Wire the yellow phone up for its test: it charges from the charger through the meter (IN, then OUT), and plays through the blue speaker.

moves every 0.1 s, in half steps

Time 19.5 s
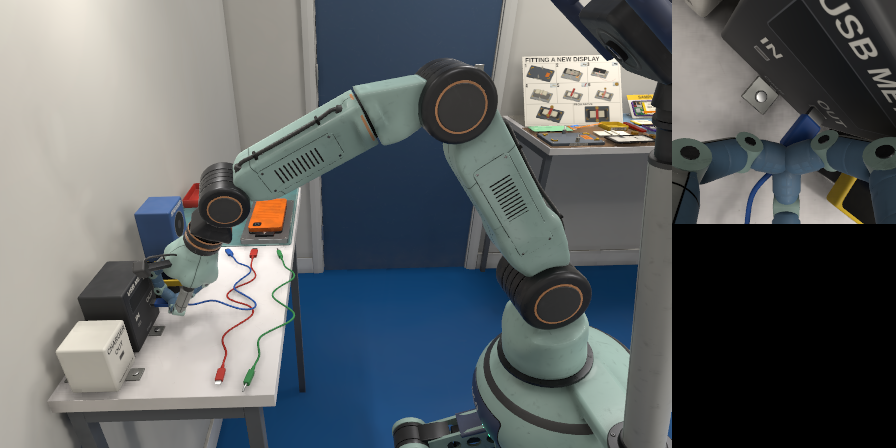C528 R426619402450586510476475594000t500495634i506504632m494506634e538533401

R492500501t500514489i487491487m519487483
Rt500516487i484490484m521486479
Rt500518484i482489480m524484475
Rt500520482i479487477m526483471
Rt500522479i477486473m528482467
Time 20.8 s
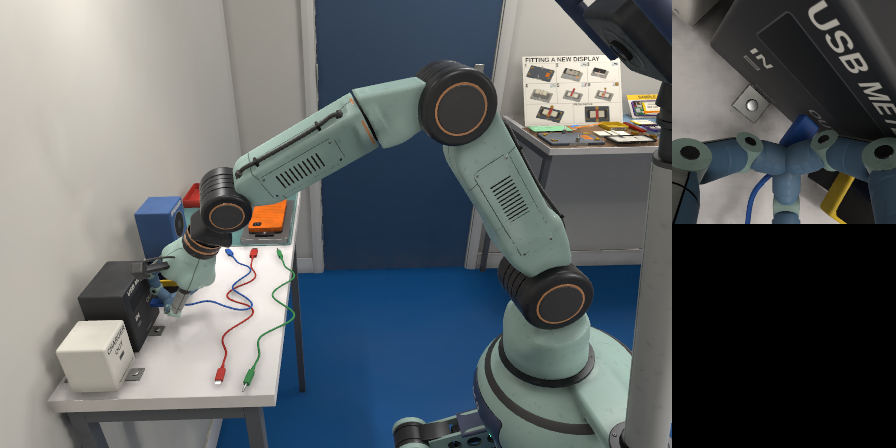C528 R424619402447584512478473594000t500496633i506504632m494505633e537533401

R473504499499500502500
hold
hold
R480504499
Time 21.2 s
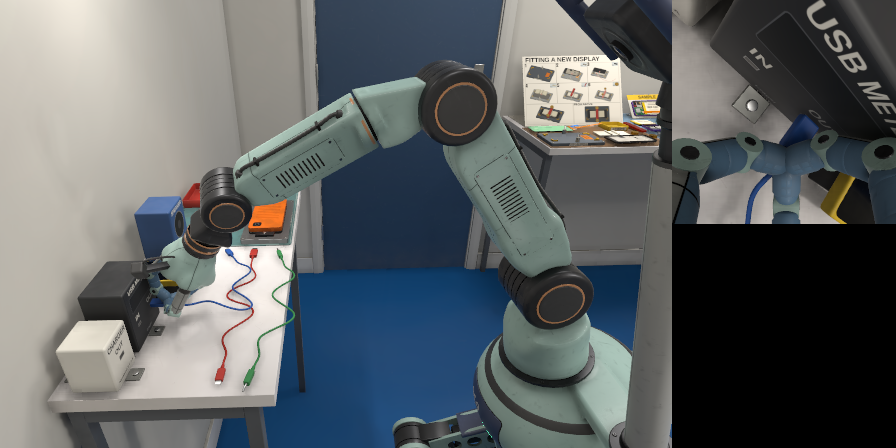C528 R424619402446584512478473594000t500496633i506504631m494505633e536533401

R487502500
R496500499
R503500500
R504500501
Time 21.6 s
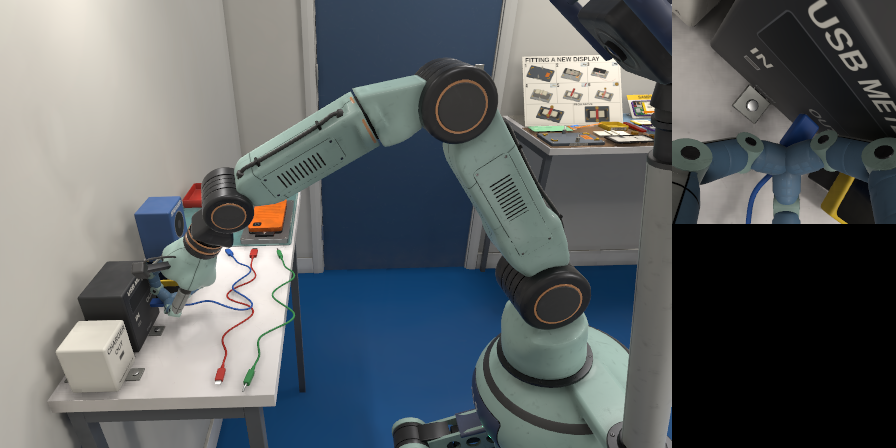C528 R424619402446583511478473594000t500496633i506504632m494505633e538532401

R506500499t500522479i477486472m528482467
Rm528482466
R504498501t500523478i476485470m529481464
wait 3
R503500500t500515484i482488479m522485475
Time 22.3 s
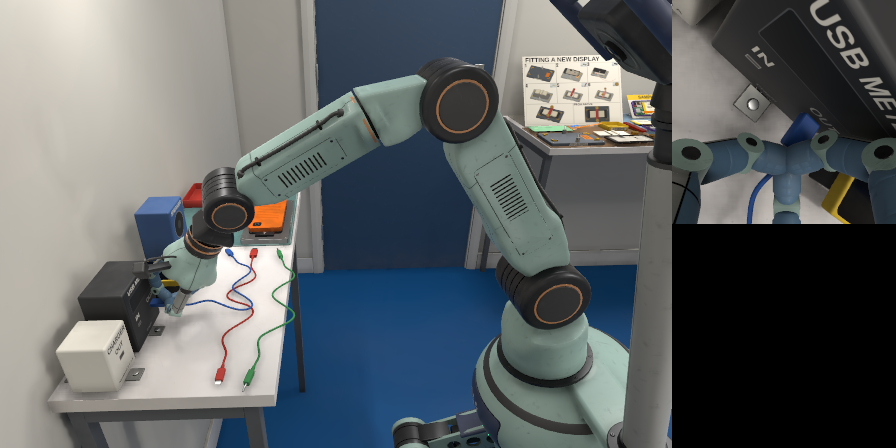C528 R425619402446583511478473594000t500496633i506505632m494506634e538532401

Rt500500495i496496493m506494491
R504498501t500489500i507503500m493502498
R507498501t500488500i508504501m491503499
R511496499t500489501m490504501
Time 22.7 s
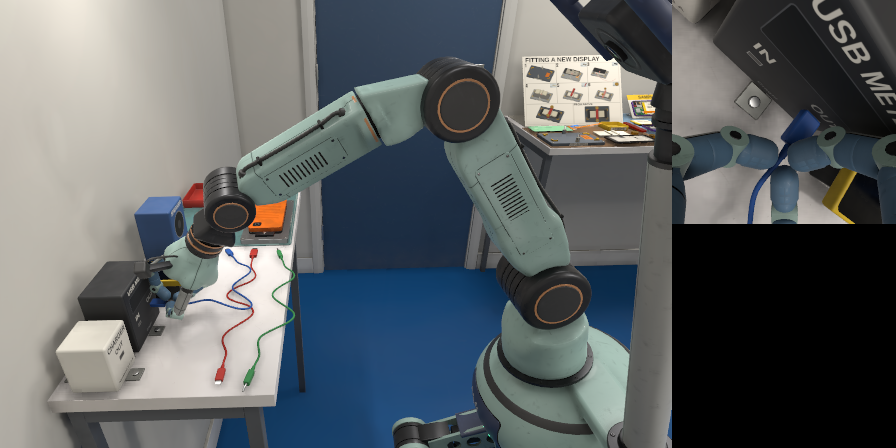C528 R425618402446583511478473594012t500485633i512506631m488507632e538532401

R518488499500492500500t500496500m495502501
R530476498500482497500m499501501
R541468494499472494500
R546470488501460493500t500501500
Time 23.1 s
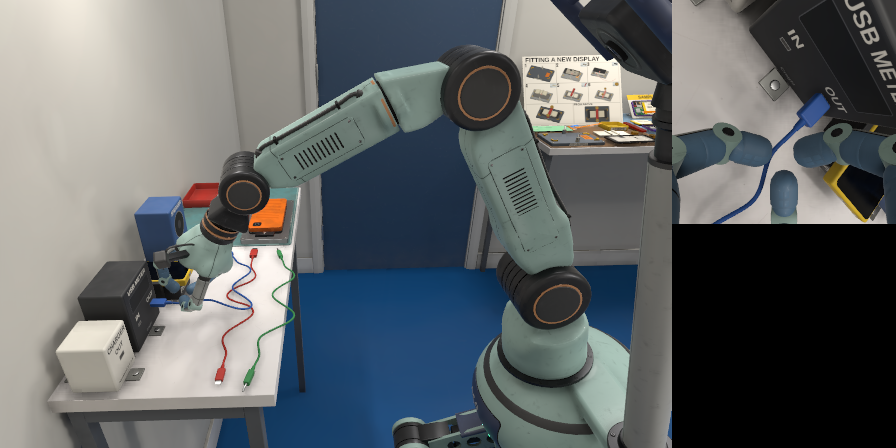C528 R433613401447585503462474589018t500483632i514508632m485509633e545528402

R546474481501452493500
R546478478502444491500
R543484475503442490500
R536490475503442490500
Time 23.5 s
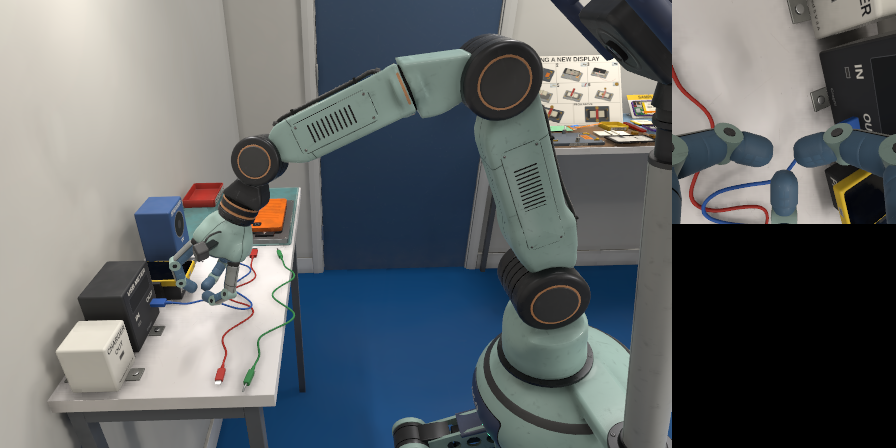C528 R443609395456588484429476566017t500483633i514508632m485509633e552525404

R530496473503442493500
R528500471503440493500
R524506470506442492500
R517510470508442493500
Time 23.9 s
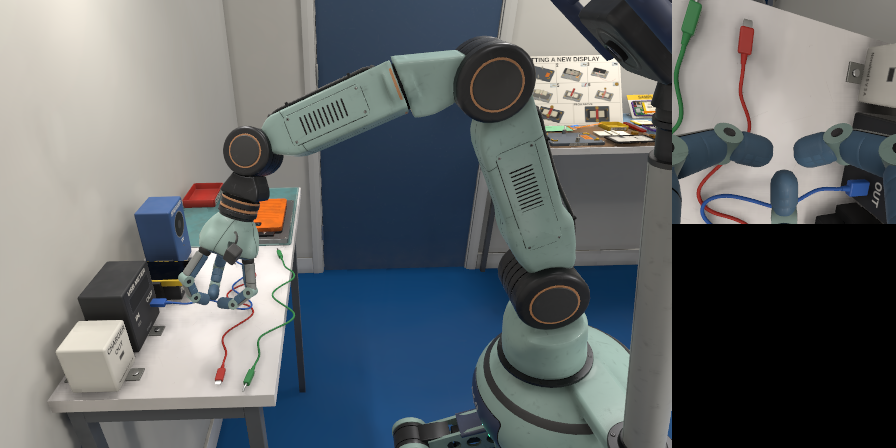C528 R449610388471591470406479528017t500483633i514508632m485509633e550526404

R515514469508442493500
R515518466508442493500
R512522466508442496500
R511526468508444496500
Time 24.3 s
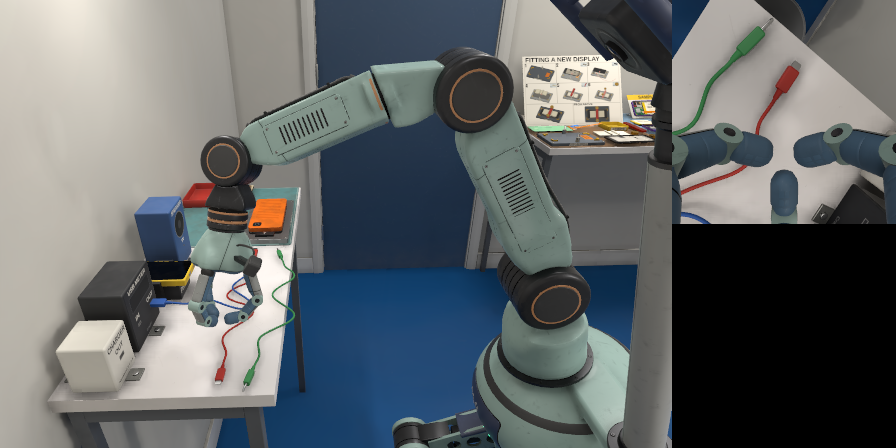C528 R452614381489594467403482483017t500483633i514508632m485509633e543529403

R509528469507450498500
R507528475506458499500
R505528481506468499500
R501528486506476499500
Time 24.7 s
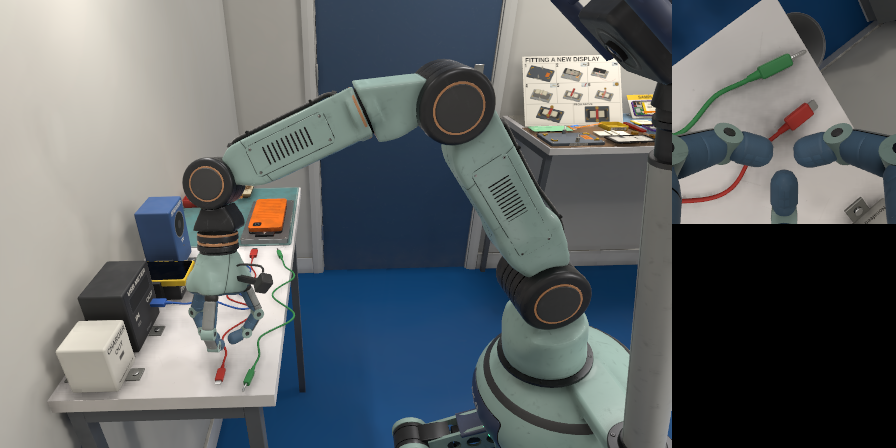C528 R454620376499595470412485455017t500483633i514508632m485509633e537533401

R502522488503484500500
R501516493502490501500
hold
R500502500500498500500
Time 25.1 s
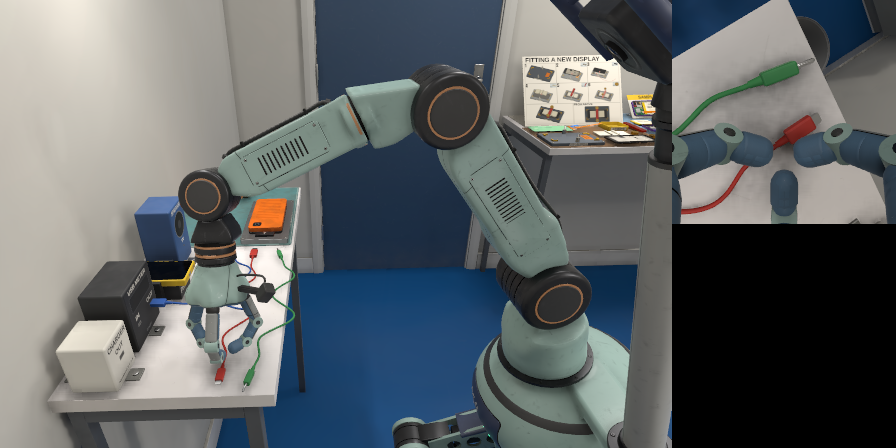C528 R454623375501596471416485449017t500483633i514508632m485509633e535534401

hold
hold
R500506500500502500500
R498512499
R498518499500502500500
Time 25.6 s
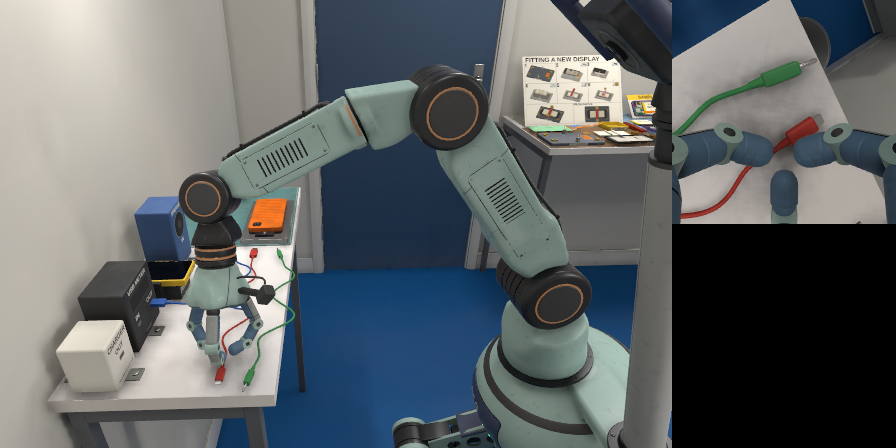C528 R454624375501596471415485449017t500483633i514508632m485509633e534535401

R498522496500502500500
R498520496
R500516497
hold
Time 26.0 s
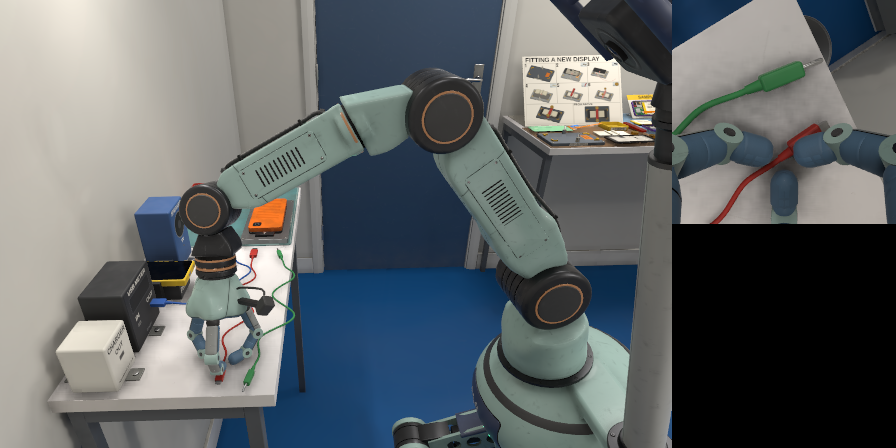C528 R454628374501596471415485450017t500484633i514508632m486509633e533536400

R501504498
hold
hold
R498506499t500504500i496498500m504497500
R500506497
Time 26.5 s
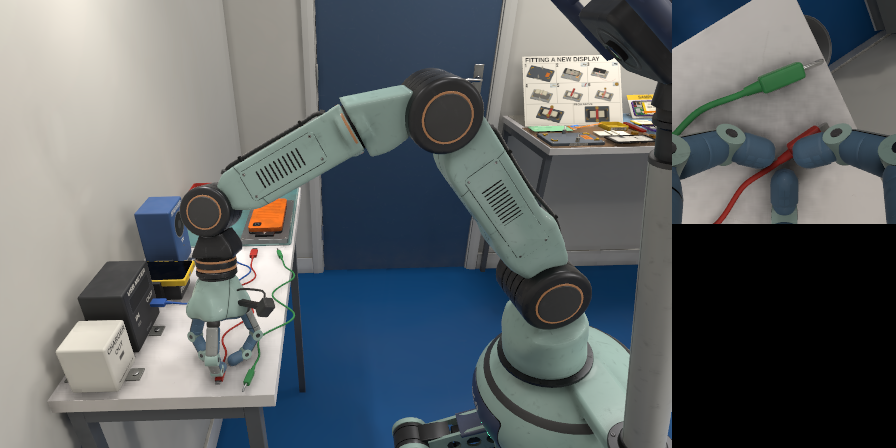C528 R454628374501596471415485450013t500486632i513507632m488507632e533536400

R501508498t500504500m504497500
R500510500t500504500i497498501m504498500
Rt500504500i497498501m504498500
R500512503t500504500i501501501m504498500
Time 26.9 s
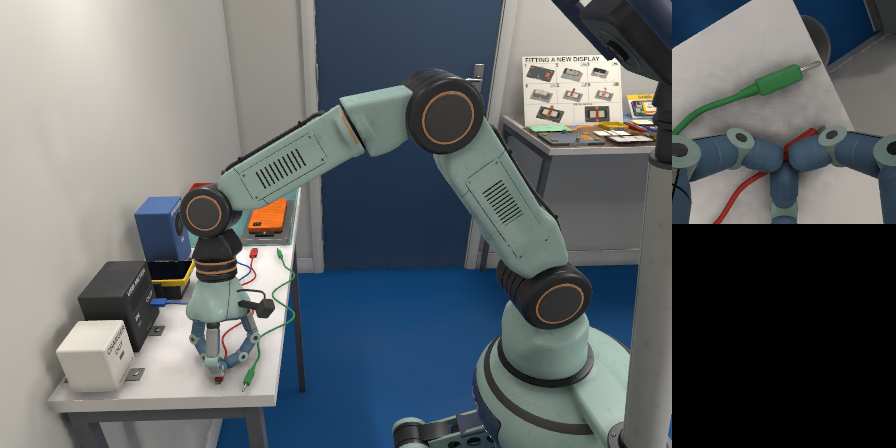C528 R454629373500596470415485450004t500491632i510506630m492505633e533536400

Rt500504501m504497500
Rt500504500m504497500
R500512500t500504500m499499500
Rt500501499i500500501m502497498
Rt500504497i496497499m506494495
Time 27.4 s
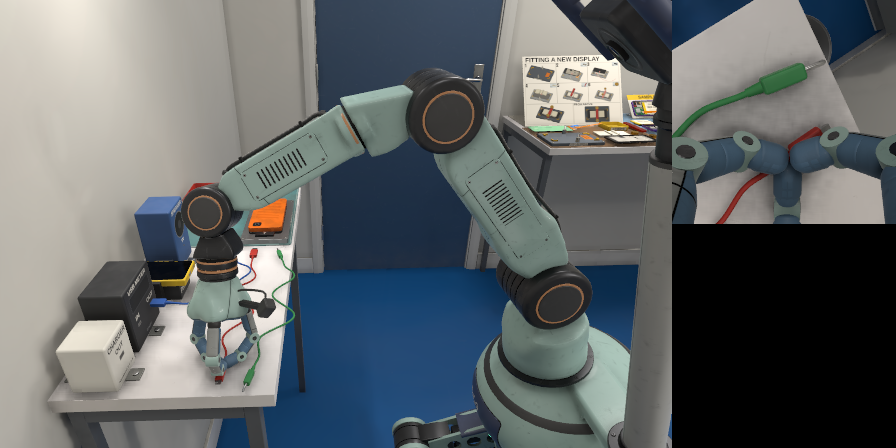C528 R454629374500596471415485450003t500494632i511507630m493506632e533536400

Rt500507495i492495496m510492492
Ri492495495m511491491
Rt500507495
Ri494497497
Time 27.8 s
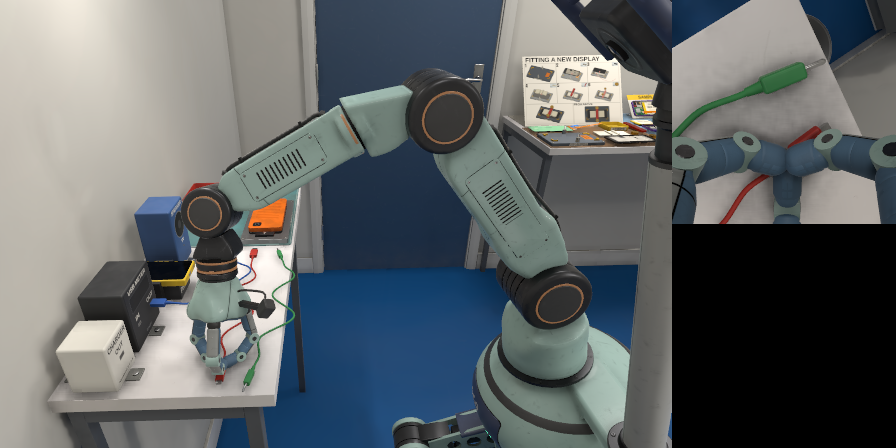C528 R454629374500596471415485450000t500494631i508505629m494506632e533536400

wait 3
R500504497
R500496497
R501486498
R500474500t500508495i494497496
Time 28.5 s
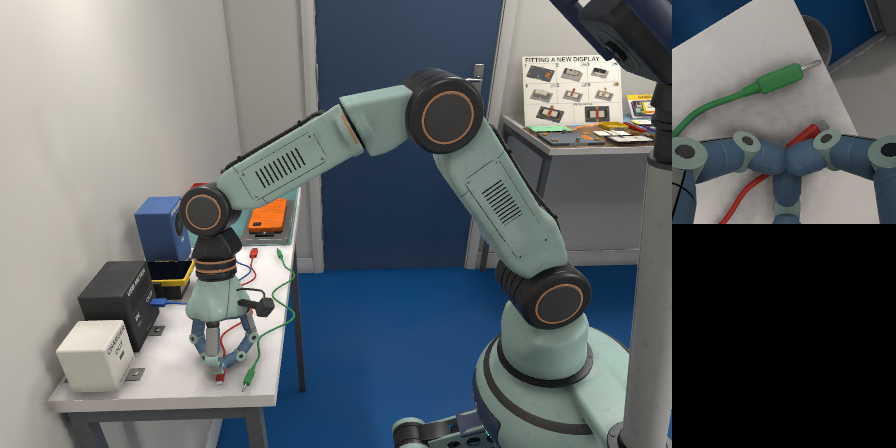C528 R454627374501596471415485450000t500494632i508504630m494506632e533535400

R500468500t500506497i497498498m508493494
R500470500t500504498i500500499m505495496
R500476500m506494496
R500484500i499499499
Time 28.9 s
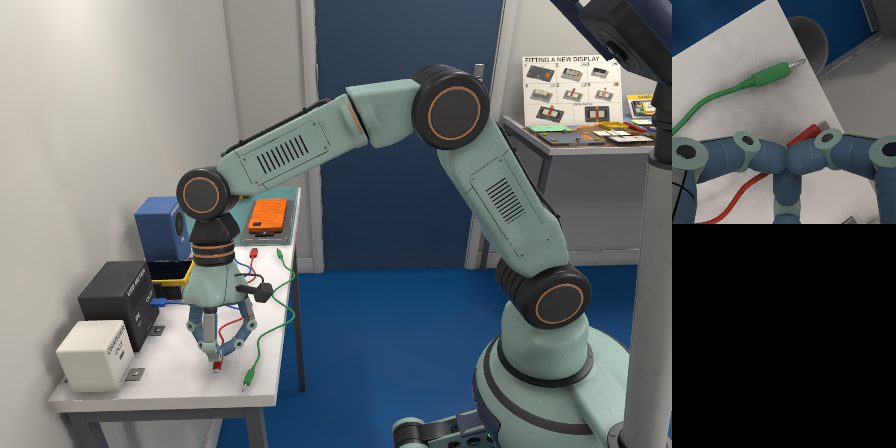C528 R454621374501596471415485450000t500494633i508505630m494506633e535534400

R500492500
hold
hold
R502498504498510499500t500507495i495497497m510492492
